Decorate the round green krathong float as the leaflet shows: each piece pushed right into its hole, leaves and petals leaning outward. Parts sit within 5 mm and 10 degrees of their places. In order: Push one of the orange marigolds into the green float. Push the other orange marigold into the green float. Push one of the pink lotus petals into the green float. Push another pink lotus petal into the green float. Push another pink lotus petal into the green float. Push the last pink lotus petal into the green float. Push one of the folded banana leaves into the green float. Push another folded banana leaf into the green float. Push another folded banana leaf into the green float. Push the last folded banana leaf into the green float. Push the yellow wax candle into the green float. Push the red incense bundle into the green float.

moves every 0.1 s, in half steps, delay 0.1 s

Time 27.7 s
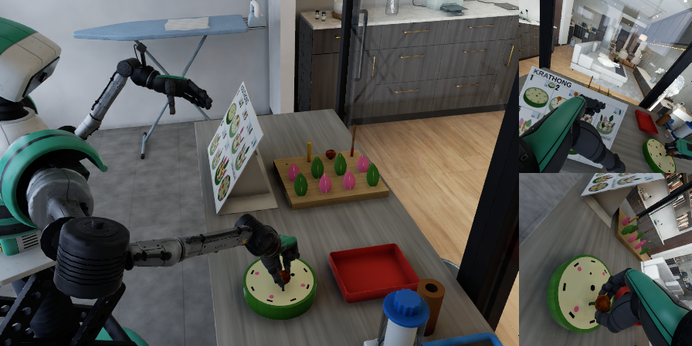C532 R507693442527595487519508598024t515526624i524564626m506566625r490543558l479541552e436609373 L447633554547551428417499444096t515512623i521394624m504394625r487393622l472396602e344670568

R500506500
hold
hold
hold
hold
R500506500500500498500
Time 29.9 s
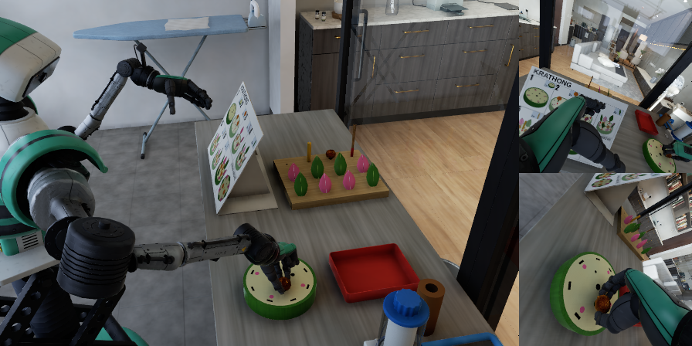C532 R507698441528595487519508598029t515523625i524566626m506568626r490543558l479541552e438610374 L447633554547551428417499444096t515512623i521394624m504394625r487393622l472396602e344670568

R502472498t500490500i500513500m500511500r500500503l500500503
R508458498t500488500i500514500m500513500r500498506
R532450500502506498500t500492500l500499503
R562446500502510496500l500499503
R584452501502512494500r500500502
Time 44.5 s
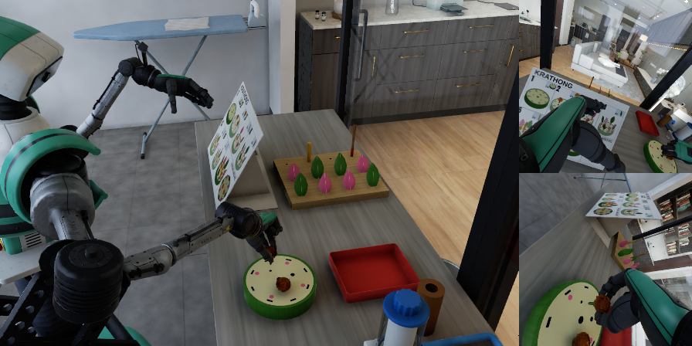C532 R500688457540592497504502600024t515524625i524563626m506563625r490542559l478541554e433620371 L448633556548551429417499444096t515512623i521394624m504394625r487393622l472396602e345670569

R502522506498500506500
R502524504
R500520502
R498512500
hold
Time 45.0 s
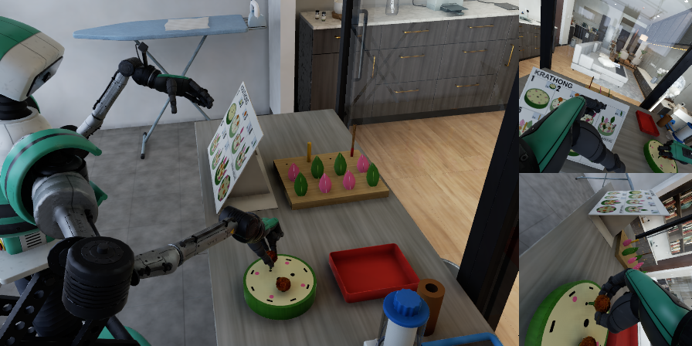C532 R500693458537593496504503600024t515524625i524563626m506563625r490542559l478541554e437620373 L448633556548551429417499444096t515512623i521394624m504394625r487393622l472396602e345670569

hold
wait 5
R500500498
hold
hold
hold
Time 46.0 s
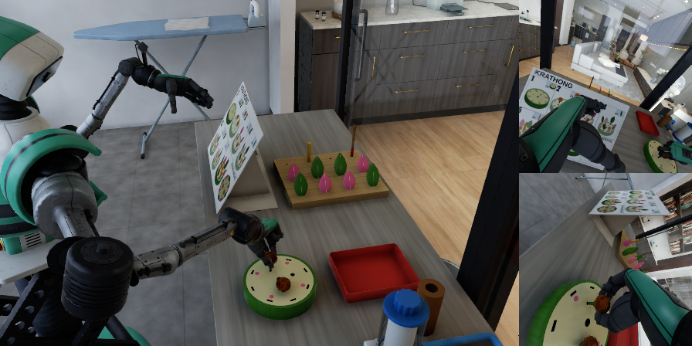C532 R500694458538593496504503600024t515524625i524563626m506563625r490542559l478541554e436620373 L448633556548551429417499444096t515512623i521394624m504394625r487393622l472396602e345670569

R500500500498500502500
R500502500
R500506500
R500508500
hold
hold
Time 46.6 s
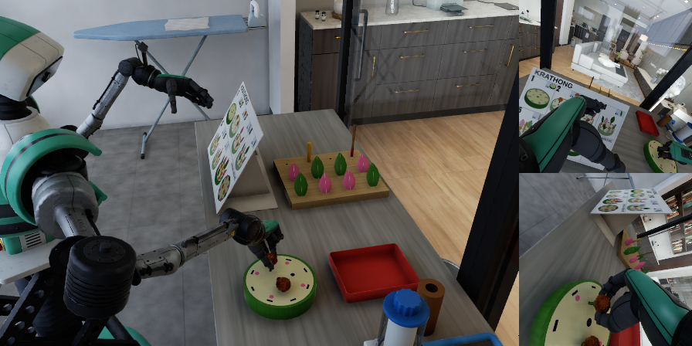C532 R500695458537593495504504600024t515524625i524563626m506563625r490542559l478541554e437620373 L448633556548551429417499444096t515512623i521394624m504394625r487393622l472396602e345670569

R498500500
hold
hold
hold
R500506500
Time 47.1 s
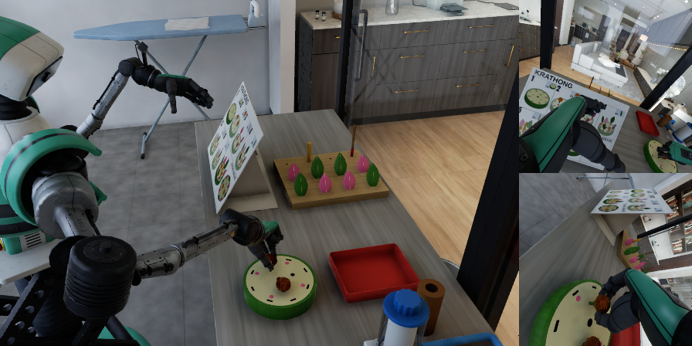C532 R500695458537593495504504600024t515524625i524563626m506563625r490542559l478541554e437620373 L448633556548551429417499444096t515512623i521394624m504394625r487393622l472396602e345670569

R500512500
R500514500
R500514500
R500514500
R500512500
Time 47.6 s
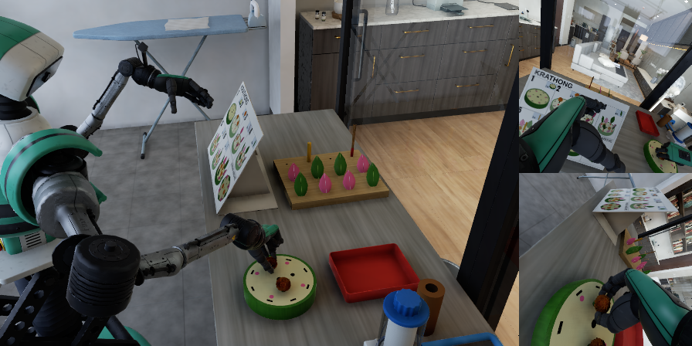C532 R500699458537593495504504600024t515524625i524563626m506563625r490542559l478541554e439620374 L448633556548551429417499444096t515512623i521394624m504394625r487393622l472396602e345670569

R500506500
hold
Rt500508498
Ri499495499
Rt500506498i500496499r500500499
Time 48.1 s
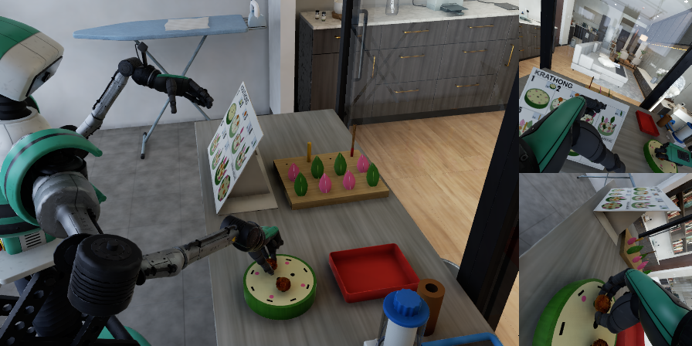C532 R500699458537593495504504600024t514524624i524563626m506563625r490542559l478541554e439620374 L448633556548551429417499444096t515512623i521394624m504394625r487393622l472396602e345670569

R500500500t500502500i500499500m500499500r500500499
R500498500t501499501i500501500m500501500r500500501
R500496500t501498501i500502500r500500501
R500494500t501498500i500502500m500502500
R500490500t500498500i500503500m500503500
R500486500t500495500i500507500m500508500r500500501l500500501
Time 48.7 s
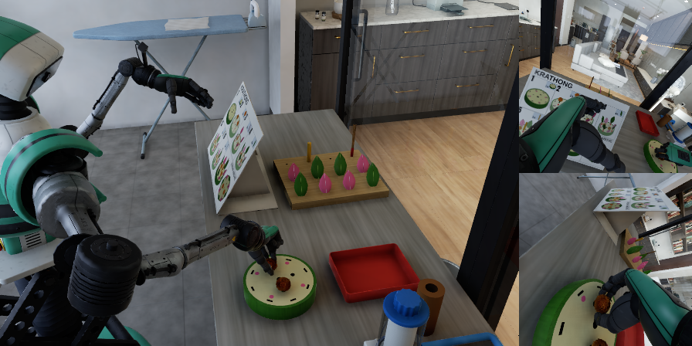C532 R500699458537593495504504600028t515522625i524565626m506565625r490542560l478541554e438620374 L448633556548551429417499444096t515512623i521394624m504394625r487393622l472396602e345670569

R500474498t500498500r500499503l500499502
R502462498500502502500t500500499r500499504l500499504
R506456496495508510500r500499504
R512454493491514517500t500502500l501499503
R517458491491518521500r500500502l500500502
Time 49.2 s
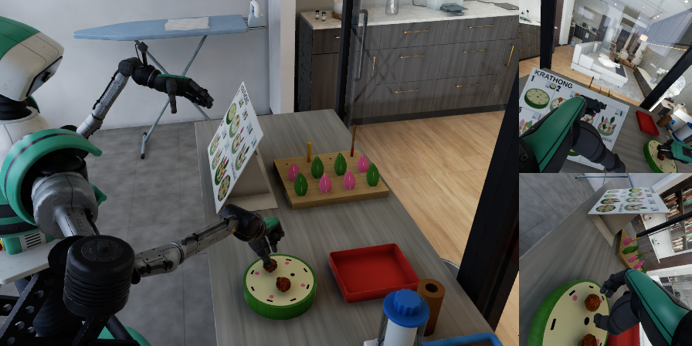C532 R501690457532594492508506600037t515520624i524572626m506572625r490540564l478540558e438619374 L448632556548551429417499444096t515512623i521394624m504394625r487393622l472396602e345670569

R519466489491520523500
R519472487488522525500r500500501l500500501
R519474485488522525500
R519474485490520525500
R521476483492520526500
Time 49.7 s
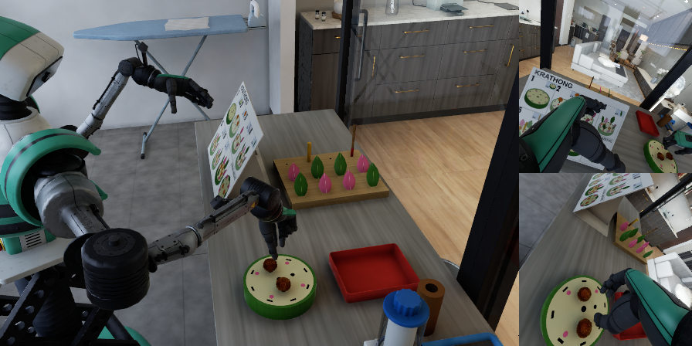C532 R505681453507597479524519595036t515521625i524572626m506572625r490540566l478539560e445619379 L448633556548551429417499444096t515512623i521394624m504394625r487393622l472396602e345670569

R523478481492522526500
R523478481494522526500
R527478480494520526500
R528480476495518524500
R530480472497516520500
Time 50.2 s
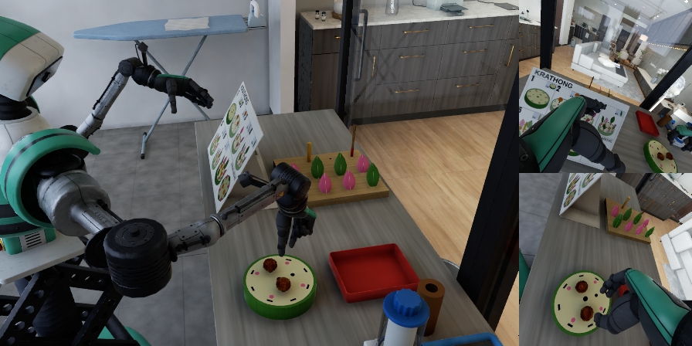C532 R511675447479594475536532588036t515521625i524572626m506572625r490540566l478539560e452619385 L448633556548551429417499444096t515512623i521394624m504394625r487393622l472396602e345670569

R528482472497512516500
R517488481
R506496494500502502500
hold
hold
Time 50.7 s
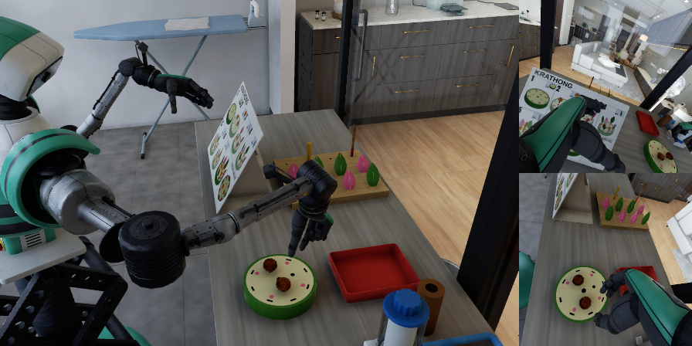C532 R515672443468591476539536585036t515521625i524572626m506572625r490540566l478539560e454619387 L448633556548551429417499444096t515512623i521394624m504394625r487393622l472396602e345670569

hold
B503500507
B508500518
B515500531
B520500543
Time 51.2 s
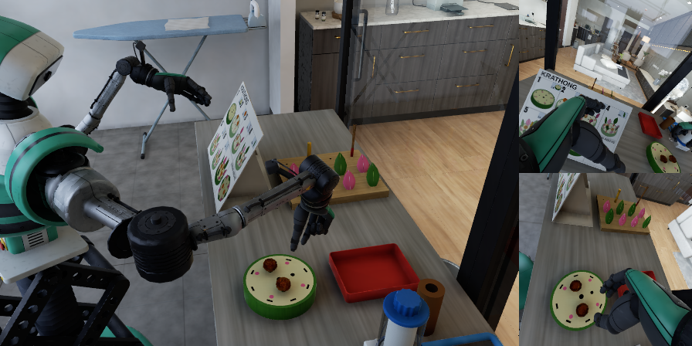C532 R519672453469592474535536587036t515521625i524572626m506572625r490540566l478539560e461619395 L445632562552552432420499440096t515512623i521394624m504394625r487393622l472396602e343670570

B525500554
R502500502 B529500562
B532501568
B533501573
B534501575
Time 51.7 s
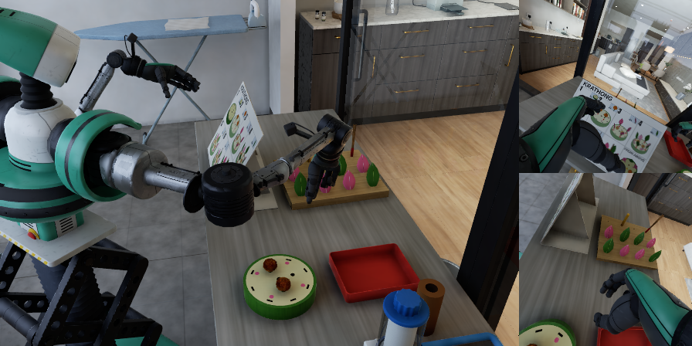C532 R530672504476591467513536592036t515521625i524572626m506572625r490540566l478539560e487619434 L433633593566551446437499422096t515512623i521394624m504394625r487393622l472396602e330670576

B534501574
B533501571
B531501565
B527501557
B522500547
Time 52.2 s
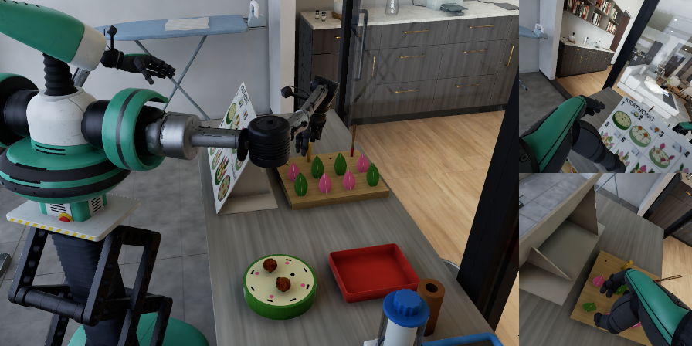C532 R527672561485591462489537592036t515521625i524572626m506572625r490540566l478539560e504619481 L411633622578551464459499409096t515512623i521394624m504394625r487393622l472396602e316670579

B516500536
B511500524
hold
hold
hold
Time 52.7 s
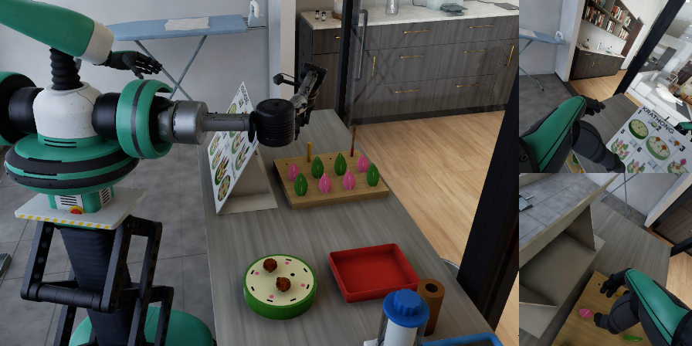C532 R523672577488591461482537591036t515521625i524572626m506572625r490540566l478539560e506619496 L403633629580551470466499406096t515512623i521394624m504394625r487393622l472396602e312670579

hold
hold
hold
hold
hold
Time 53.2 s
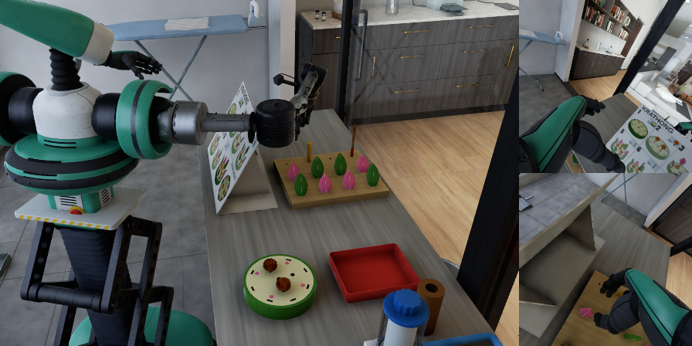C532 R523672576488591461482536591036t515521625i524572626m506572625r490540566l478539560e506619496 L403633628580551470466499406096t515512623i521394624m504394625r487393622l472396602e312670579

R498516496
R496536492
R496552489
R497562487
R499558486
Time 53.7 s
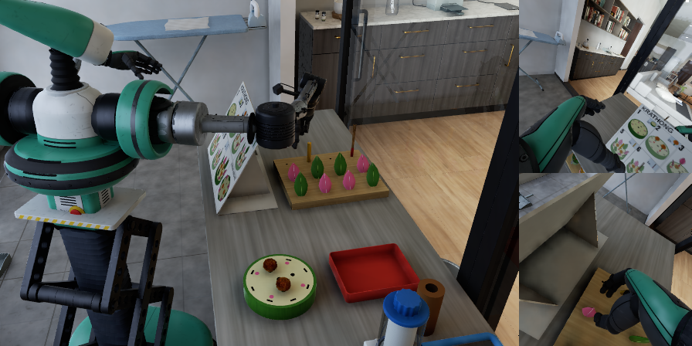C532 R523683574488591461482537591036t515521625i524572626m506572625r490540566l478539560e506620494 L403633628580551470466499406096t515512623i521394624m504394625r487393622l472396602e312670579

R501546486
R502526491
R500508497
hold
hold
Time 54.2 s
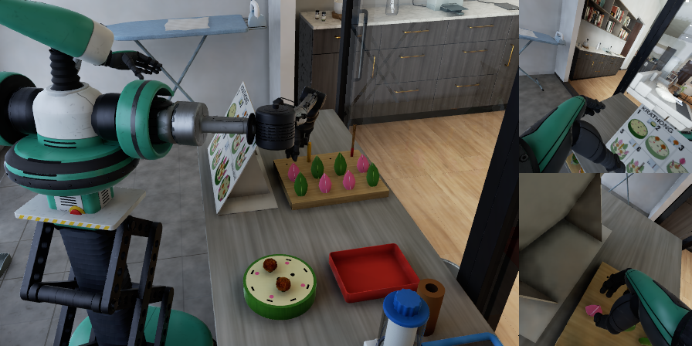C532 R523689572488591461482536591036t515521625i524572626m506572625r490540566l478539560e506620493 L403633628580551470466499406096t515512623i521394624m504394625r487393622l472396602e312670579

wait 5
R501516496t500506500i500493500m500495500
R503534490
R504542485t500506500i500493500m500495500
R504542483t500506500i500493500m500495500
R503536484t500505500i500493500m500495500
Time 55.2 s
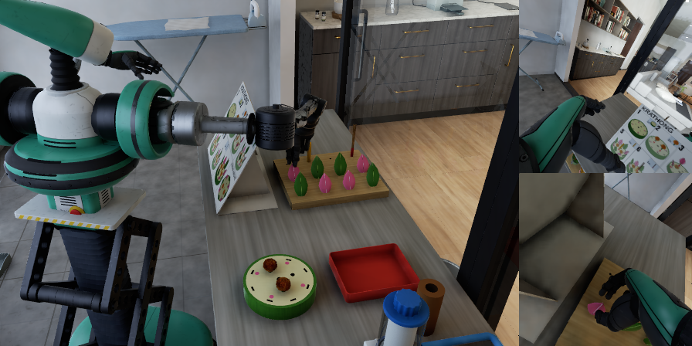C532 R523696570488591461482536591024t515527625i524565626m506567625r490540566l478539560e506621492 L403633628580551470466499406096t515512623i521394624m504394625r487393622l472396602e312670579

R500528487t500505500i500493500m500495500
R501514493t500506500i500493500m500495500
Rt500506500i500493500m500495500
Rt500506500i500493499m500495500
Rt500506500m500495500
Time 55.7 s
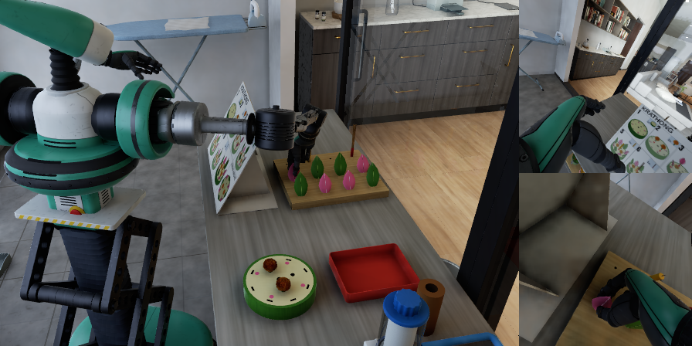C532 R524701567488591461482536591007t515535625i524555626m506559626r490540566l478539560e506621492 L403633628580551470466499406096t515512623i521394624m504394625r487393622l472396602e312670579

Rt500501499i499497499m500495500
Rm500495500
Rt500503498
Rt501511498i499496499m500499499l501500499
R500498500t501514497i499495498m500499498r500500497l501500497
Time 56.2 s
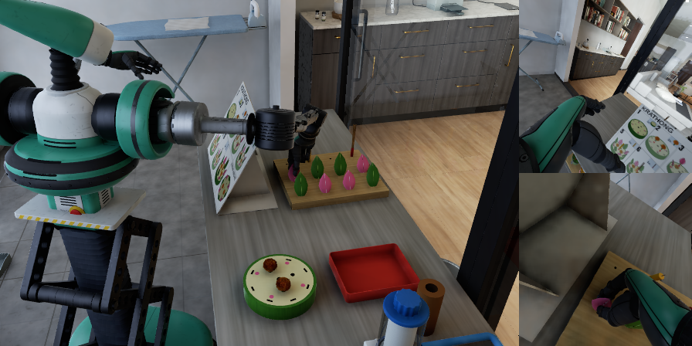C532 R524701567488591461482536591004t515535625i524553626m506554626r490540566l478539560e506621492 L403633628580551470466499406096t515512623i521394624m504394625r487393622l472396602e312670579

R500488500
R500478500t501511497i499494498m500496498r500500497
R499470502r500500497l500500498
R499466502500504500500l500500498
R503458503500516500500
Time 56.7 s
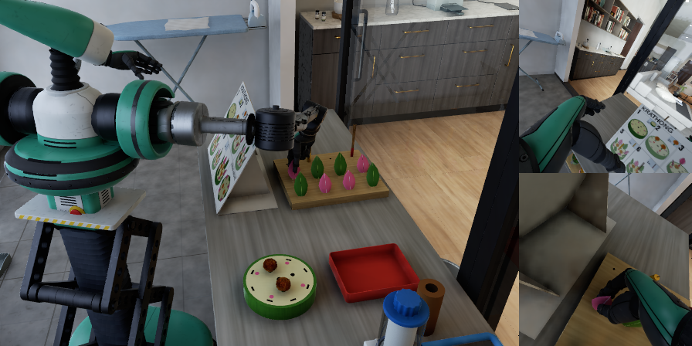C532 R524696567488592462482536592002t515538625i525554626m507556626r490540562l479539556e506620490 L403633628580551470466499406096t515512623i521394624m504394625r487393622l472396602e312670579

R506454505501530498500r500500497l500501498
R506460505501542498500
R506466508502550501500
R510472510502554501500r499501499l500501498
R510474510501554498500
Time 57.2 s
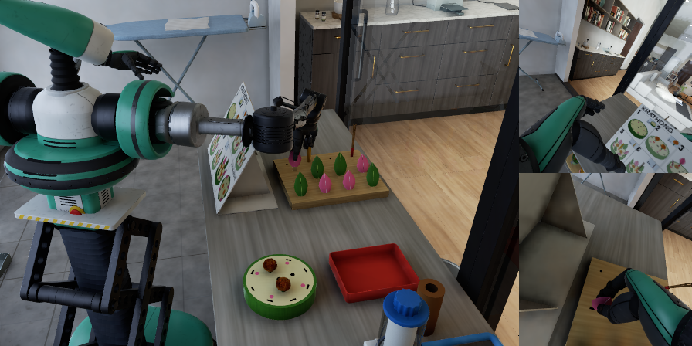C532 R525686570476592469516535592002t515537625i525553626m507556626r490540559l479540553e504618485 L403633628580551470466499406096t515512623i521394624m504394625r487393622l472396602e312670579

R508476509501554498500
R507478511501554498500r500502499e499504489
R508480512500554500500
R510480513501554498500
R510480513501556498500
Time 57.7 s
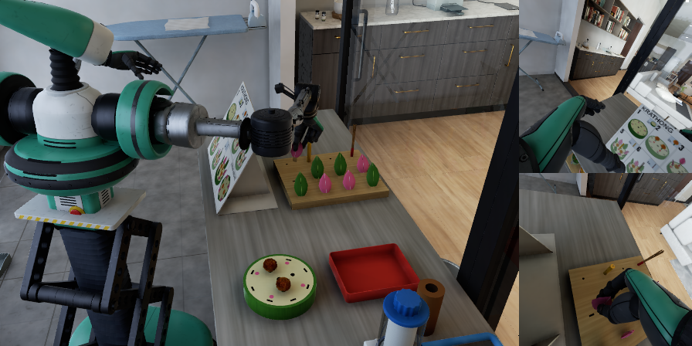C532 R527680573466593485560534572002t515537625i525553626m507556626r490542557l478541552e504618482 L403633628580551470466499406096t515512623i521394624m504394625r487393622l472396602e312670579

R509480515500556500500
R509480518500554500500
R511480522498550499500
R513480529498544499500
R514480530500534500500
